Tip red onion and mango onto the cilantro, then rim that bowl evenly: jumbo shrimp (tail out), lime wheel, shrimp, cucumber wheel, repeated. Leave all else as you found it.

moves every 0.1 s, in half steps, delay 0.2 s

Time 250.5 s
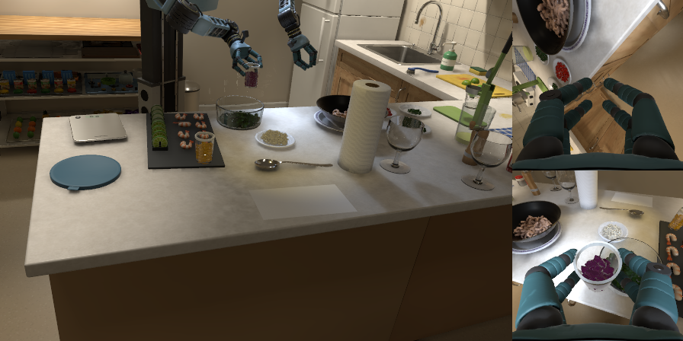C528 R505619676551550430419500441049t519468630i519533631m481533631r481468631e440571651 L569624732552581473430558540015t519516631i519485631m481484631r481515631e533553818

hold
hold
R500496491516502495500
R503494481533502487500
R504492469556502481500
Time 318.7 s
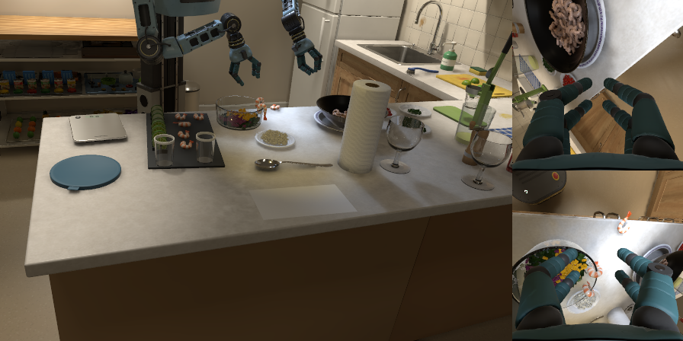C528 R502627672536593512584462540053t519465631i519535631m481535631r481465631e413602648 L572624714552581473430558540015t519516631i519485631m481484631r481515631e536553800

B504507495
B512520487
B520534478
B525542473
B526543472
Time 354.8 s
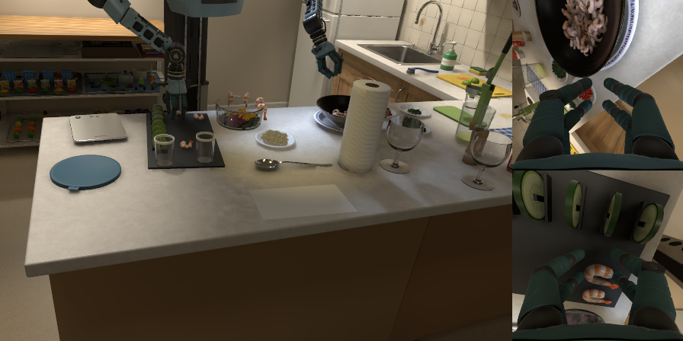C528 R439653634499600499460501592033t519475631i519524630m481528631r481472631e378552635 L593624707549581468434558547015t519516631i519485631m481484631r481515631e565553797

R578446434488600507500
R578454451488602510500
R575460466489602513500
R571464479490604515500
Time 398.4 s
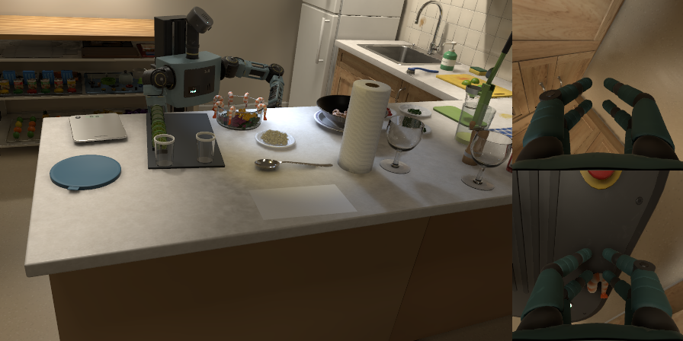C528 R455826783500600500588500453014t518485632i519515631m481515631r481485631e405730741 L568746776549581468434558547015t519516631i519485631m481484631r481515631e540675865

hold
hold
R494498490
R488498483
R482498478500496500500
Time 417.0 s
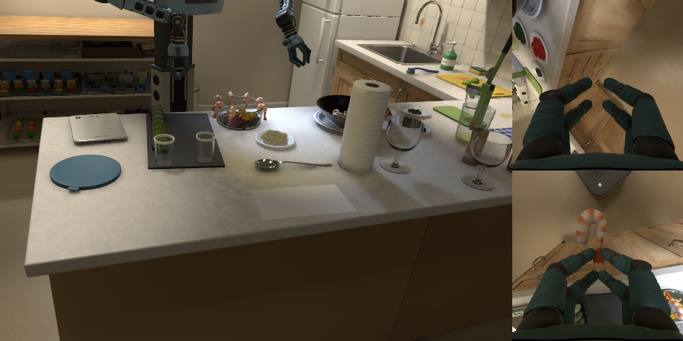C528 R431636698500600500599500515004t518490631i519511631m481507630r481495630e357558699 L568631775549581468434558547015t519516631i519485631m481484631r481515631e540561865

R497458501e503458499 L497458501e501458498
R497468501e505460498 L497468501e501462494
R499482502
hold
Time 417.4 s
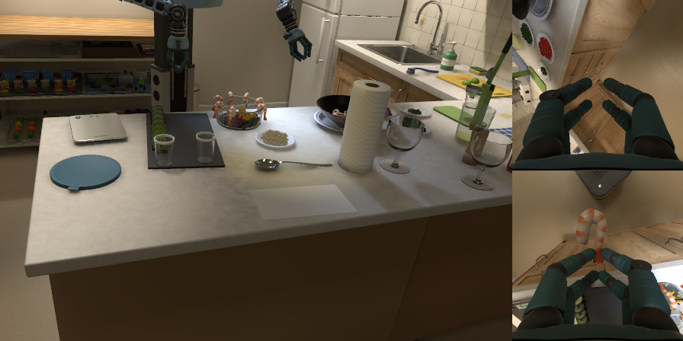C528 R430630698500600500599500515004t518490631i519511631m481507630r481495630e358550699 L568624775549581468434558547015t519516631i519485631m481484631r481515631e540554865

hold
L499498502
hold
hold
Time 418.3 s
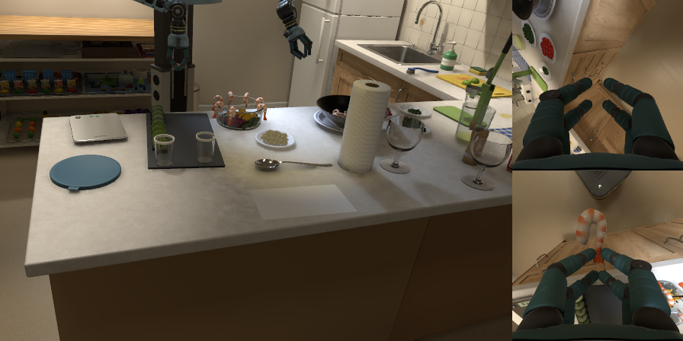C528 R431628697500600500599500515004t518490631i519511631m481507630r481495630e359549697 L568623775549581468434559547015t519516631i519485631m481484631r481515631e541553863

B540482500
B547479500
B552476500
B555475500
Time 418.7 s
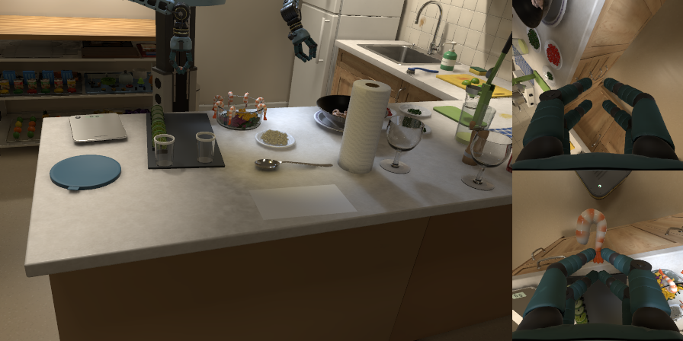C528 R437629681500600500599500515004t518490631i519511631m481507630r481495630e365549681 L574623758549581468434558547015t519516631i519485631m481484631r481515631e547553847

B557474500
B557474500
B555475500
B551477500
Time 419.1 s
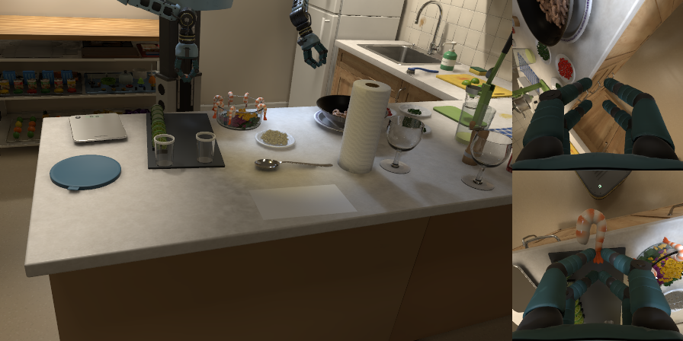C528 R446629657500600500599500515004t518490631i519511631m481507630r481495630e373549658 L583623734549581468434558547015t519516631i519485631m481484631r481515631e556553824

B546479500
B539482500
B531486500
B522490500
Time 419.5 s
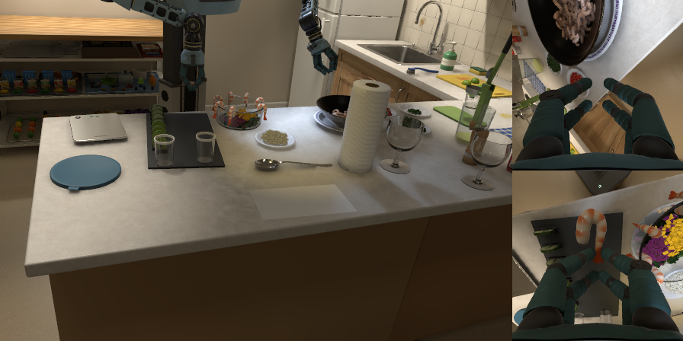C528 R454629636500600500599500515004t518490631i519511631m481507630r481495630e381548638 L591623714549581469434558547015t519516631i519485631m481484631r481515631e563552804

B512494500
hold
hold
hold
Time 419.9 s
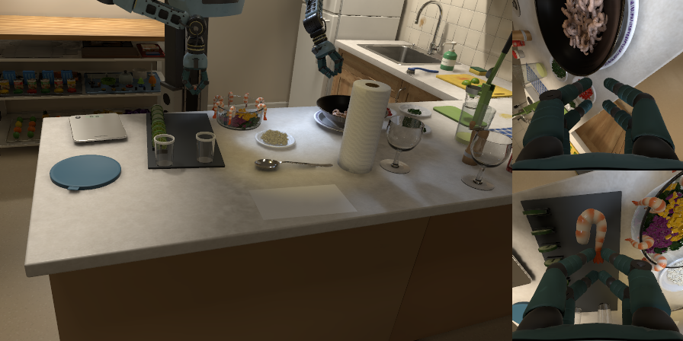C528 R456629630500600500599500515004t518490631i519511631m481507630r481495630e383548632 L593623708549581469434558547015t519516631i519485631m481484631r481515631e565552798

hold
hold
hold
hold
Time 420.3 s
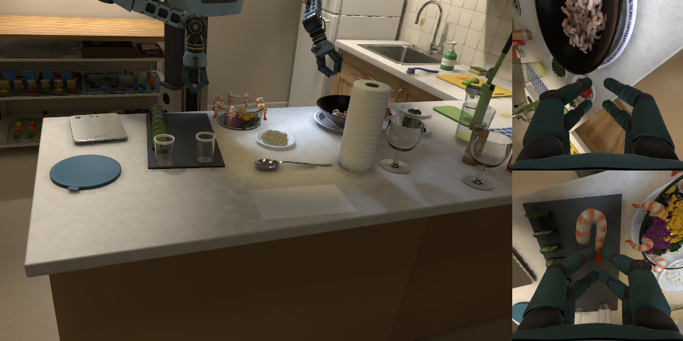C528 R455629631500600500599500515004t518490631i519511631m481507630r481495630e383549632 L593623709549581468434558547015t519516631i519485631m481484631r481515631e565553798

hold
hold
R498518495
R502542483
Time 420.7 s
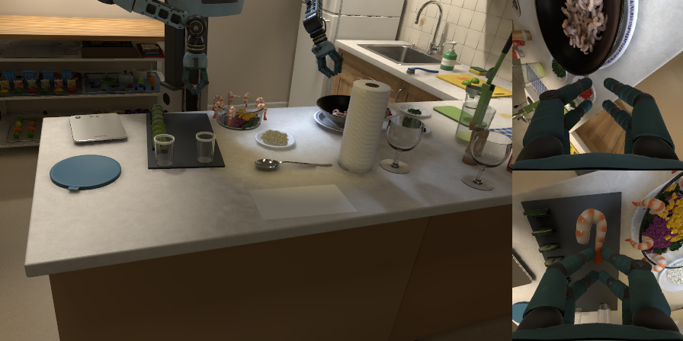C528 R456629631500600500599500515004t518490631i519511631m481507630r481495630e383549632 L593623708549581468434558547015t519516631i519485631m481484631r481515631e565553798

R503568472
R503582468
R502586470
R501584476
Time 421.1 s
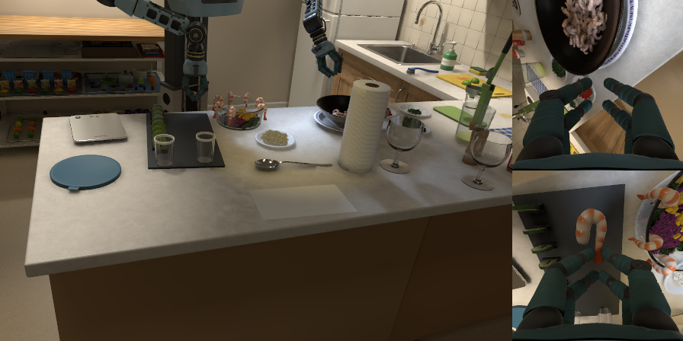C528 R456638627500600500599500515004t518490631i519511631m481507630r481495630e386552630 L593623708549581468434558547015t519516631i519485631m481484631r481515631e565553798

R498576486
R496568494
R498552499
R500536500
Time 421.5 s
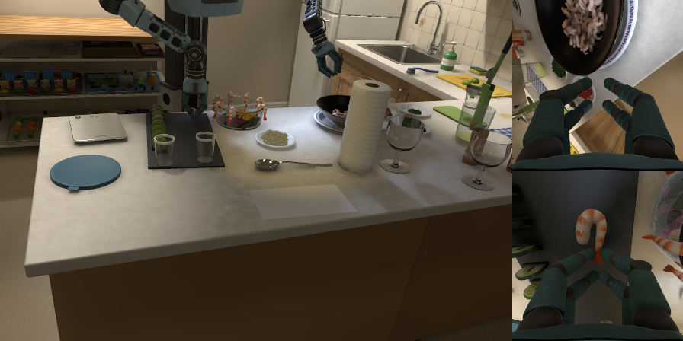C528 R456652623500600500599500515004t518490631i519511631m481507630r481495630e391557629 L593623708549581468434558547015t519516631i519485631m481484631r481515631e565553798

R500524500
R499518502
hold
hold
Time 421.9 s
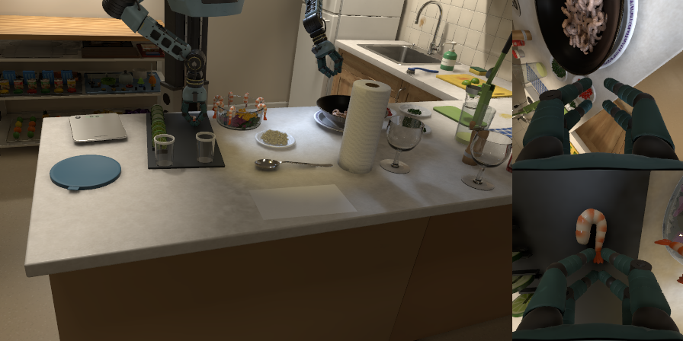C528 R457657623500600500599500516004t518490631i519511631m481507630r481495630e393559629 L593623708549581468434558547015t519516631i519485631m481484631r481515631e565553798

R497500501
hold
hold
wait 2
R498498504
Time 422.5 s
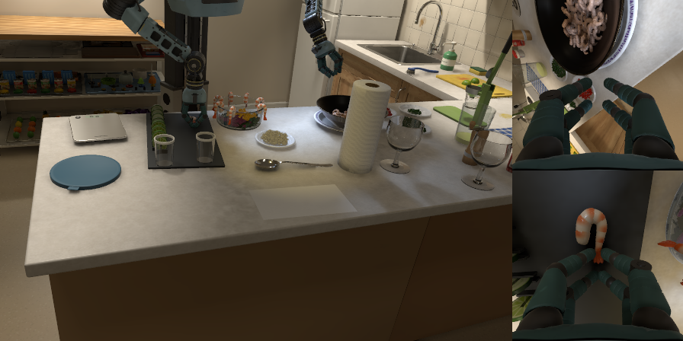C528 R456658623500600500599500515004t518490631i519511631m481507630r481495630e393560629 L593623708549581468434558547015t519516631i519485631m481484631r481515631e565553798

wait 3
Rt500504499i500494498m500497499r500503499
Rt500501500i500498500m500499500r500501500
Rt500499500i500501500m500501500r500499500
Rt500497500i500503500m500503500r500497500
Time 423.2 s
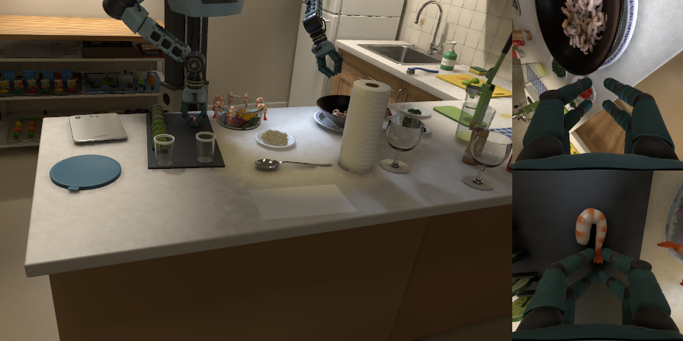C528 R456658623500600500599500515005t518490632i519511632m481508630r481494631e393559629 L593623708549581468434558547015t519516631i519485631m481484631r481515631e565553798

Rt500495500i500505500m500505500r500495500
Rt500493499i500507499m500507500r500491500
Rt500495499i500503499r500492500
Rm500504500r500494500
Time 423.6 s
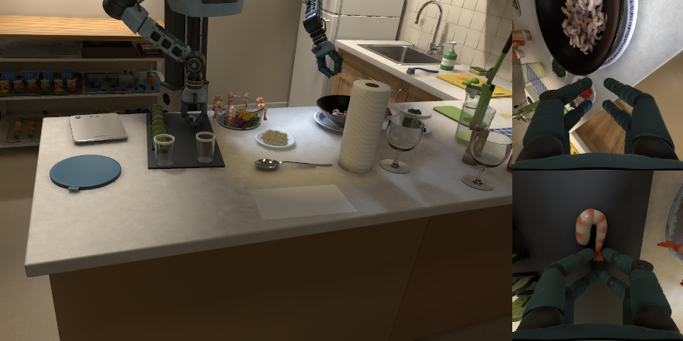C528 R456658623500600500599500515013t518486632i519515632m481511630r481491631e393559629 L593623708549581468434558547015t519516631i519485631m481484631r481515631e565553798

R499498502t500500501
R499486502t500501500r500498500
R499474502
R497466501
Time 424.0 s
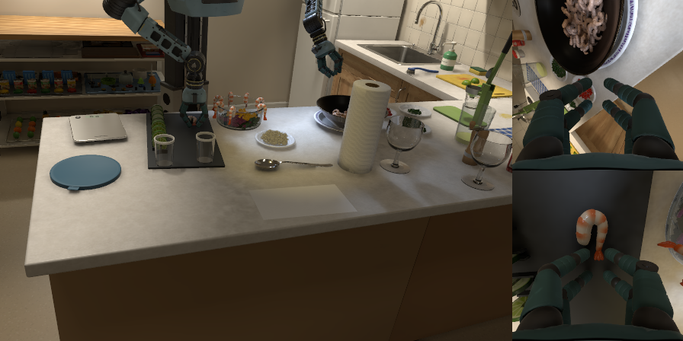C528 R456658623500600500599500515019t518482631i519517631m481516630r481484631e393559629 L593623708549581468434558547015t519516631i519485631m481484631r481515631e565553798

R499466502
R497476501
R499486502
hold
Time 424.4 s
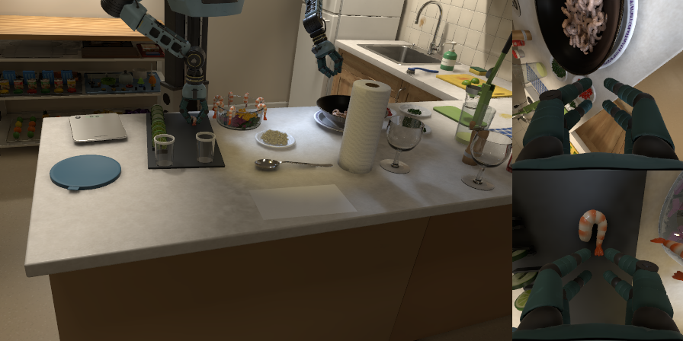C528 R456653623500600500599500515018t518483631i519517631m481516630r481483631e391557629 L593623708549581468434558547015t519516631i519485631m481484631r481515631e565553798

hold
hold
R505490489500488500500t500493500i500506500m500507500r500494500
R513480478500474500500t500481500i500518500m500519500r500482500
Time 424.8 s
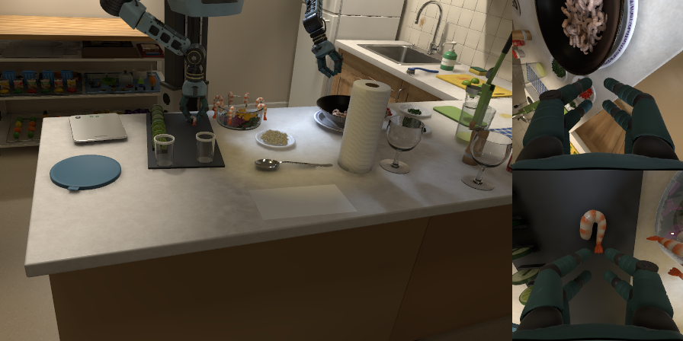C528 R456652623500600500599500515018t518483631i519517631m481516630r481483631e391557629 L593623708549581468434558547015t519516631i519485631m481484631r481515631e565553798

R515472474500450500500t500483500
R510470485500430500500m500512500
R494476508500416500500e494484499
R480486537500410500500
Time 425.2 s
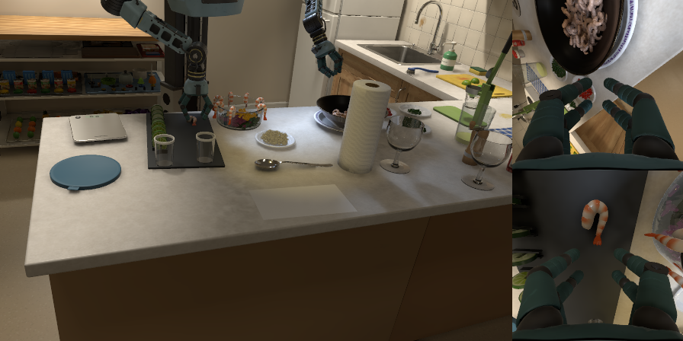C528 R458648620500600500593500538051t518466631i519533631m481533631r481467631e392556628 L593623708549581468434558547015t519516631i519485631m481484631r481515631e565553798

R463496566500408500500
R451504585500412500500
R452510583500428500500
R461512570500450500500
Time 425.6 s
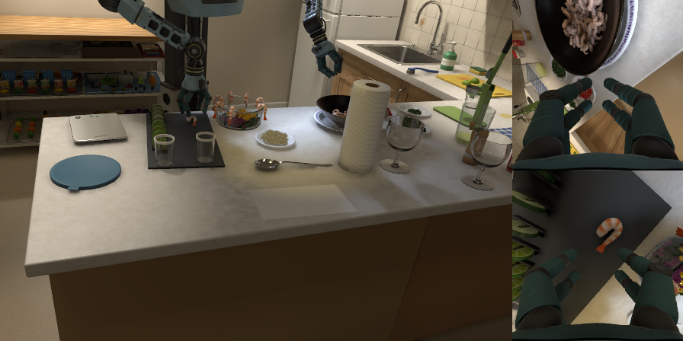C528 R454647628500600500561500579053t518465631i519535631m481534631r481465631e387553630 L593623708549581468434558547015t519516631i519485631m481484631r481515631e565553798

R475510546500470500500
R485506526 L500500500
hold
hold
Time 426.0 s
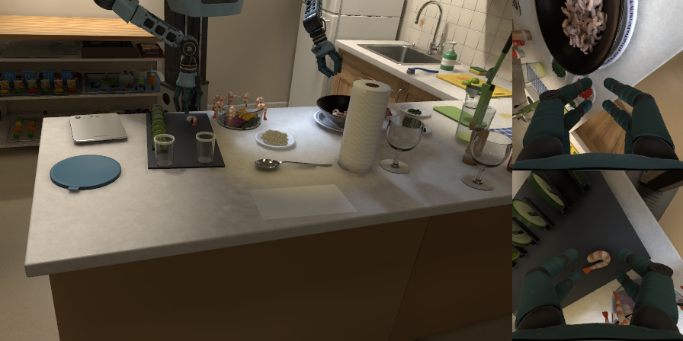C528 R449648637500600499540500591053t518465631i519535631m481534631r481465631e384553632 L593623708549581468434558547015t519516631i519485631m481484631r481515631e566553798

hold
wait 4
R499500502500498500500
hold
R499506502500500500500
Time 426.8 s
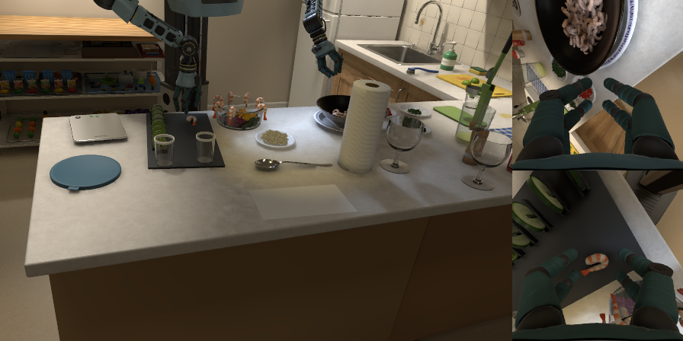C528 R448649638500600500540500592053t518465631i519535631m481534631r481465631e384553632 L593623708549581468434558547015t519516631i519485631m481484631r481515631e566553798

R502522501500504500500
R504540502
R502550501
R502548501500502500500
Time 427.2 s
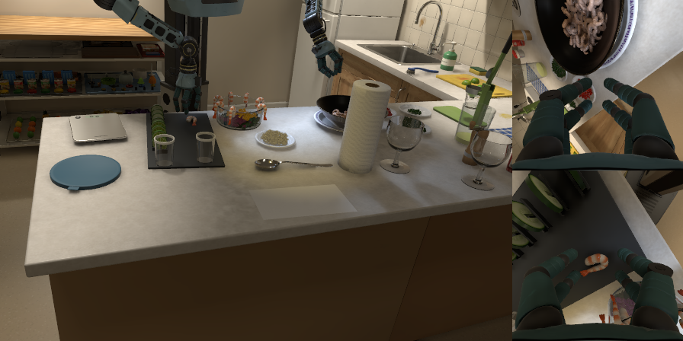C528 R449651638500600500541500591053t518465631i519535631m481534631r481465631e385554631 L593623708549581468434558547015t519516631i519485631m481484631r481515631e566553798

R499538502
R499526502
hold
hold
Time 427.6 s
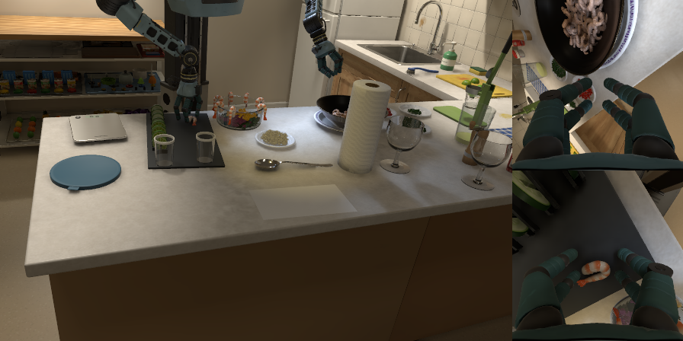C528 R449658638500600500542500591053t518465631i519535631m481534631r481465631e388558630 L593623708549581468434558547015t519516631i519485631m481484631r481515631e566553798

hold
Rm500501500
Rm500502501
Rt500505501i500495501m500496501r500505501
Rt500512500i500488500m500488500r500512500
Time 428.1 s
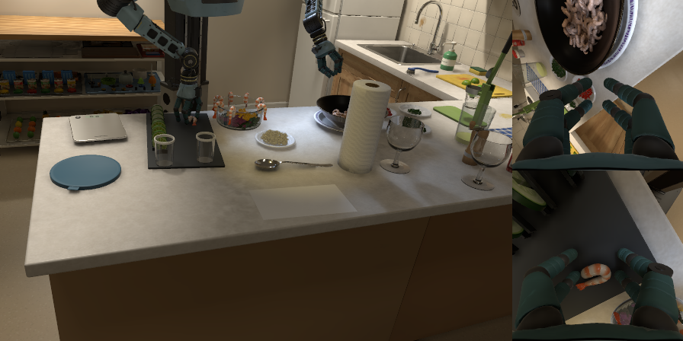C528 R449659638500600500542500591053t518465631i519535631m481534631r481465631e388558630 L593623708549581468434558547015t519516631i519485631m481484631r481515631e566553798

R497502501m500488500
Rt500502500i500497500m500497500r500502500
Rt500502499i500495499m500494499r500505499
R498502499
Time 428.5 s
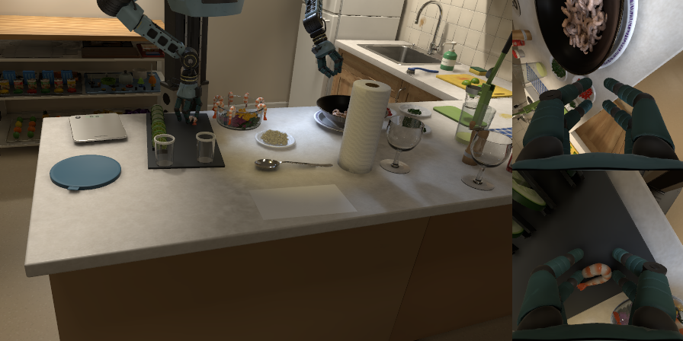C528 R449659638500600500542500591036t518474631i519526631m481529631r481472631e388558631 L593623709549581468434558547015t519516631i519485631m481484631r481515631e566553798

Rt500504499i500495499m500492499r500507499
hold
hold
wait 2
R497490501
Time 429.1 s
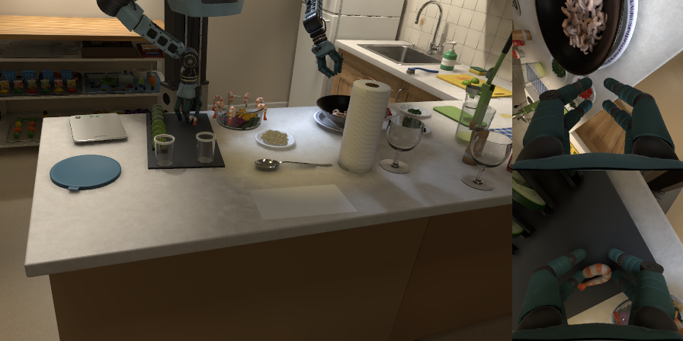C528 R449659638500600500542500591028t518477630i519521630m481528631r481473631e388558631 L593623708549581468434558547015t519516631i519485631m481484631r481515631e566553798

R498478499
R504452496502506501500
R515430487504514502500
R539412475508530502500
R569402465513544502500
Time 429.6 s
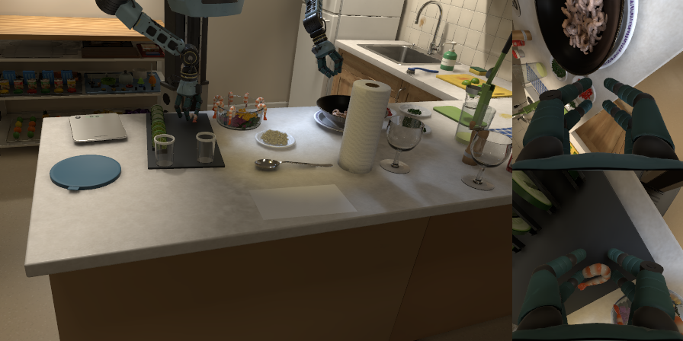C528 R450653637500600501544499590028t518477630i519521630m481527631r481473631e386555631 L593623708549581468434558547015t519516631i519485631m481484631r481515631e566553798

R598406459518556500500e549488473
R616416459521564499500
R630430462521570495500
R639442468521574495500
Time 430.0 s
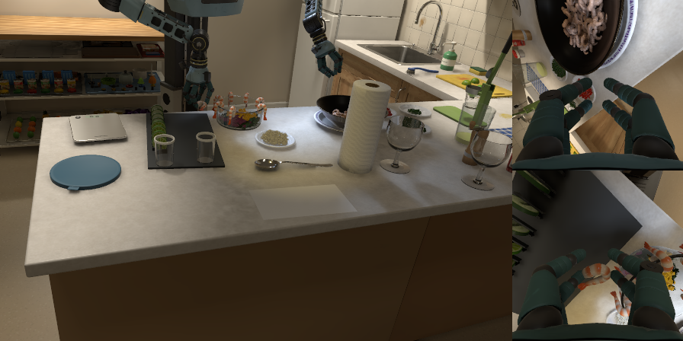C528 R464637631501600510568493573028t518477630i519521630m481527631r481473631e393553627 L593623708549581468434558547015t519516631i519485631m481484631r481515631e566553798

R641454476521578490500
R644464484521582488500
R640480496520586483500
R631494505519590480500e566520497
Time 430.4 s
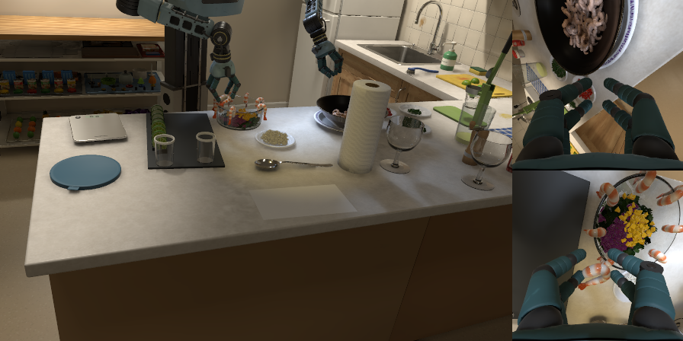C528 R488629626511597520592483535028t518477630i519521630m481527631r481473631e408556624 L593623708549581468434558547015t519516631i519485631m481484631r481515631e565553798

R597512517514580480500
R560522523511564483500
R525522521506540487500
R507514517503522490500
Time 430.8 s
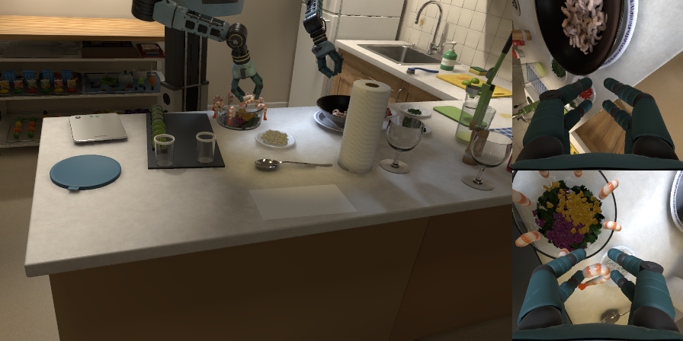C528 R507629628529594519595473488028t518477630i519521630m481527631r481473631e416559623 L593623708549581468434558547015t519516631i519485631m481484631r481515631e565553798

R498506508501510494500
R498502504499504497500
hold
hold
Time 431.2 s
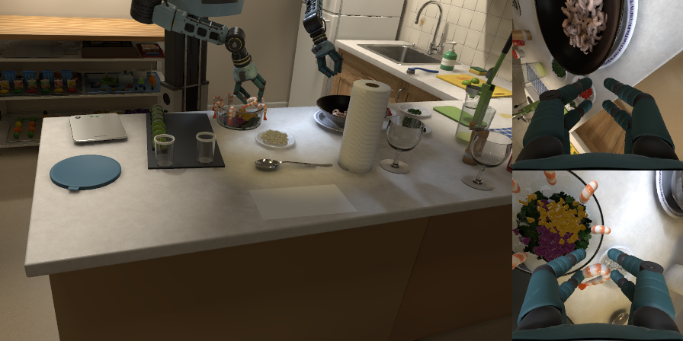C528 R508631629535592517593469478028t518477630i519521630m481527631r481473631e415560624 L593623708549581468434558547015t519516631i519485631m481484631r481515631e565553798

hold
hold
hold
hold
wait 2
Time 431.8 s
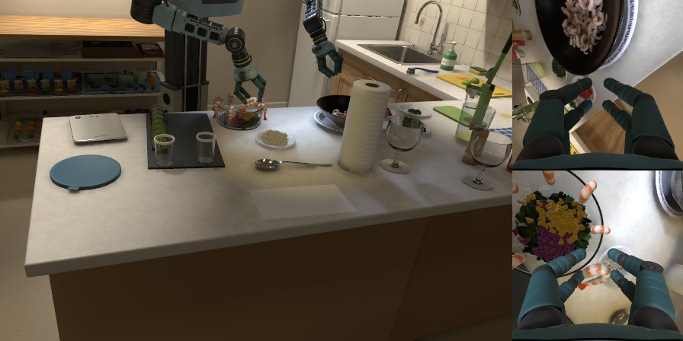C528 R508631629535592517593469478028t518477630i519521630m481527631r481473631e415560624 L593623708549581468434558547015t519516631i519485631m481484631r481515631e565553798

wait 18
R495510506
R492522512
R491530513
R492530512
R494530508
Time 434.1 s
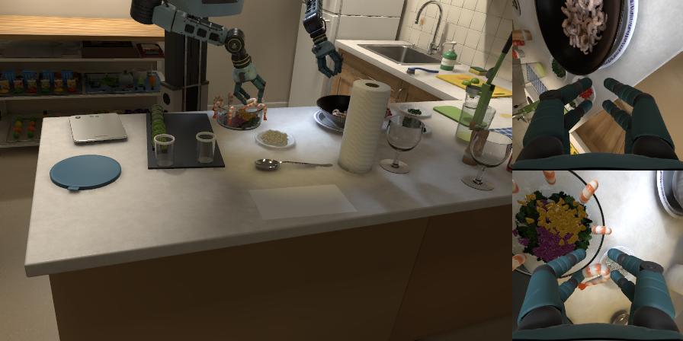C528 R508634630535592517593469478028t518477630i519521630m481527631r481473631e415561624 L593623708549581468434558547015t519516631i519485631m481484631r481515631e565553798

R494530508
R495528506
R496524504
hold
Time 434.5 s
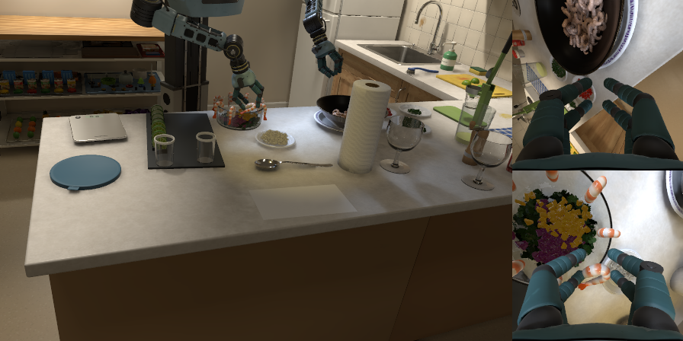C528 R507639632535592517593469478028t518477630i519521630m481527631r481473631e415563625 L593623708549581468434558547015t519516631i519485631m481484631r481515631e565553798

hold
R499500502
hold
hold
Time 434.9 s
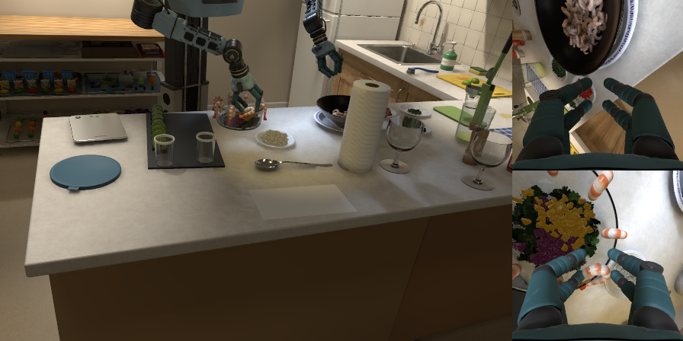C528 R507641632535592517593469478028t518477630i519521630m481527631r481473631e415564625 L593623708549581468434558547015t519516631i519485631m481484631r481515631e565553798

hold
hold
hold
hold
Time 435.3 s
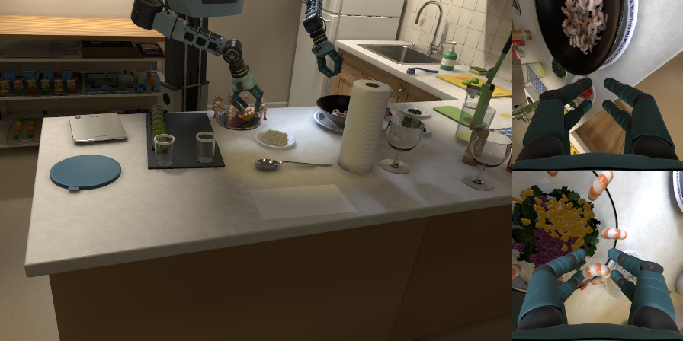C528 R507641632535592517593469478028t518477630i519521630m481527631r481473631e415564625 L593623708549581468434558547015t519516631i519485631m481484631r481515631e565553798

hold
hold
hold
hold
hold
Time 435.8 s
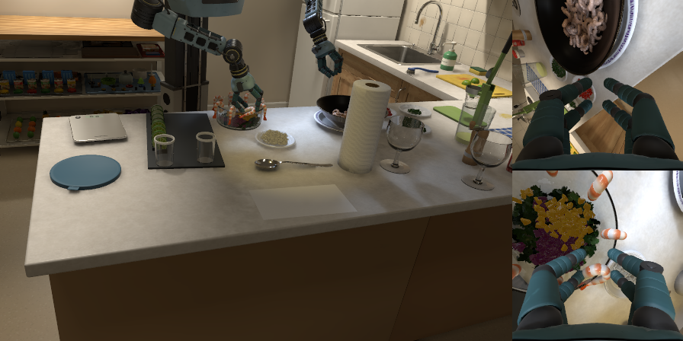C528 R507641632535592517593469478028t518477630i519521630m481527631r481473631e415564625 L593623708549581468434558547015t519516631i519485631m481484631r481515631e565553798

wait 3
Rt500499500
Rt500497500i500503500m500498499r500502499
Rt500493501i500508501m500503500r500497500
Rt500491501i500511501m500506500r500494500
Rm500506500r500494500
Rm500504500
Rr500498500
